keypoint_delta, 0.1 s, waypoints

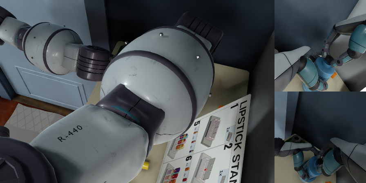R 117 617 512, -1 100 0, 28 1 96, 20, tips 21 38 153, 34 78 154, 9 79 154. L 113 694 517, 75 52 -41, -49 1 -87, 73, tips 22 -10 153, 34 -103 155, 9 -104 154. Base. Camera 785, 0 82 57, 100 0 0

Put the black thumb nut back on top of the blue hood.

R498500499496500520504500483t502514496i499492498m499493497 L500501500508501514492501486t499485499i499508499m500509499 B500500500
